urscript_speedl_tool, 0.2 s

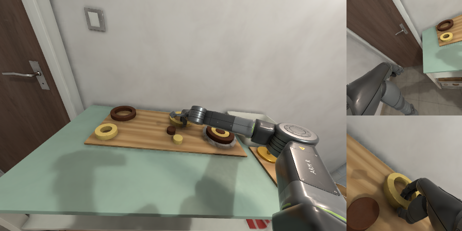R 107 407 586, -2 96 29, -6 -29 95, 21, tips 15 27 124, 23 63 125, 7 63 125, -10 41 64, -21 39 58. L -440 67 -49, 0 100 0, 52 0 -85, 96, tips 15 12 123, 21 -106 124, 4 -106 125, -13 -107 122, -28 -104 102. Base. Head -32 21. Camera 443, 6 52 85, 99 -12 0

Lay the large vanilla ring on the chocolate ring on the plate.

speedl(in_tool([-0.001, 0.012, -0.046, 0.00, 0.00, 0.00]), a=5) # right
rq_move(239) # right
set_thumb([0.000, 0.005, -0.001]) # right
set_index([0.000, 0.000, 0.000]) # right
set_middle([0.000, 0.000, 0.000]) # right
set_ring([0.000, 0.000, -0.009]) # right
set_little([0.002, 0.003, -0.006]) # right
speedl(in_tool([0.000, 0.000, 0.000, 0.00, 0.00, 0.00]), a=5) # left
rq_move(0) # left
set_thumb([0.000, 0.000, 0.000]) # left
set_index([0.000, 0.000, 0.000]) # left
set_middle([0.000, 0.000, 0.000]) # left
set_ring([0.000, 0.000, 0.000]) # left
set_little([0.000, 0.000, 0.000]) # left
set_base([0.000, 0.000, 0.00])
set_head([0.00, 0.00])
